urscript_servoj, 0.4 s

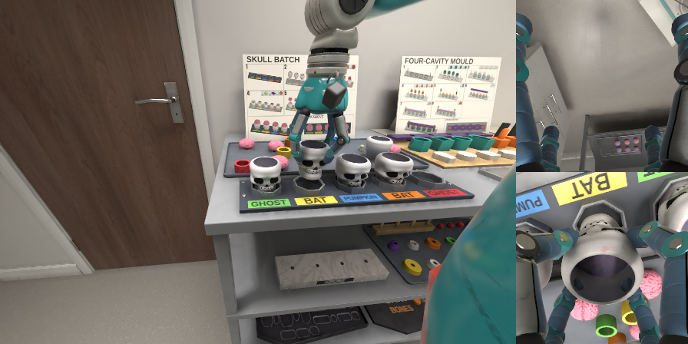R joints 71 93 -78 137 90 -74 66, 308 -344 90, 0 0 -100, 99 -11 0, 54, tips 0 -33 123, 34 0 123, 0 34 123, -34 0 123. L joints 91 88 -69 110 -69 99 -46, 396 370 265, 0 0 -100, 0 -100 0, 126, tips 0 73 123, 73 0 123, 0 -73 123, -73 0 123. Torso joints 474. Base. Head -41 29. Camera 145 -60 214, 66 -58 -48, -66 -75 0
servoj([1.2417, 1.6288, -1.3562, 2.3992, 1.5732, -1.2839, 1.1524]) # right
rq_move(146) # right
set_thumb([0.000, -0.033, 0.123]) # right
set_index([0.034, 0.000, 0.123]) # right
set_middle([0.000, 0.034, 0.123]) # right
set_ring([-0.034, 0.000, 0.123]) # right
servoj([1.5932, 1.5415, -1.2030, 1.9166, -1.2045, 1.7202, -0.8081]) # left
rq_move(0) # left
set_thumb([0.000, 0.073, 0.123]) # left
set_index([0.073, 0.000, 0.123]) # left
set_middle([0.000, -0.073, 0.123]) # left
set_ring([-0.073, 0.000, 0.123]) # left
set_torso([0.474])
set_base([0.000, 0.000, 0.0000])
set_head([-0.7222, 0.4982])

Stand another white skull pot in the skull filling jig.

servoj([1.2426, 1.6085, -1.4286, 2.3953, 1.5132, -1.2384, 1.1694]) # right
rq_move(176) # right
set_thumb([0.000, -0.020, 0.119]) # right
set_index([0.015, 0.000, 0.116]) # right
set_middle([0.000, 0.015, 0.116]) # right
set_ring([-0.015, 0.000, 0.116]) # right
servoj([1.5945, 1.5417, -1.2023, 1.9152, -1.2036, 1.7220, -0.8088]) # left
set_base([0.000, 0.000, 0.0003])
